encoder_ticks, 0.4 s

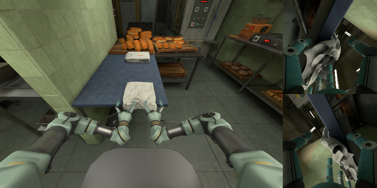R joints 61 22 -116 101 2 -114 34, 583 -87 14, 100 1 -2, -2 86 -50, 103, tips 0 -61 147, 50 29 147, -52 30 147. L joints 62 25 -117 102 3 -116 37, 581 113 15, 100 2 -1, -1 87 50, 105, tips 0 62 147, 53 -30 147, -51 -30 147. Torso joints 319. Base. Head 0 42. Camera 109 0 560, 74 0 -67, 0 -100 0
2740,2303,731,3197,2071,754,2436,103,0,-61,147,50,29,147,-52,30,147,2750,2331,712,3214,2082,733,2471,105,0,62,147,53,-30,147,-51,-30,147,319,0,0,2048,2048,2527

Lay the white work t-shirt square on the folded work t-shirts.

2740,2303,731,3197,2071,754,2436,91,0,-56,147,43,25,147,-46,27,147,2750,2331,712,3214,2083,732,2471,94,0,58,147,49,-28,147,-44,-26,147,319,0,0,2048,2048,2527
